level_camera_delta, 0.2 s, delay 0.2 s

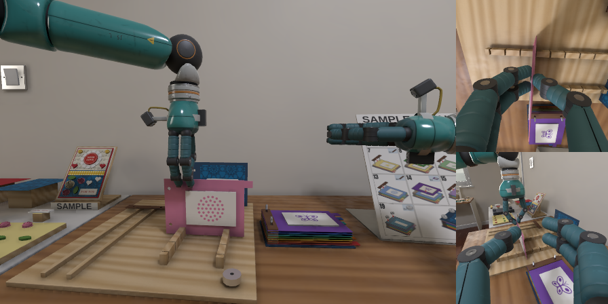R 192 -1 393, -92 0 39, 39 0 92, 26, tips 0 -22 146, 12 21 147, -12 21 147. L -83 85 436, 0 100 0, 11 0 99, 0, tips 0 8 146, 12 -7 147, -12 -7 147. Base. Head 36 4. Camera 213, 0 8 100, 100 0 0

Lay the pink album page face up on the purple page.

R500500500500500500501t500500500i500500500m500500500 L500458500t500487493i500508495m500509495 B500500500
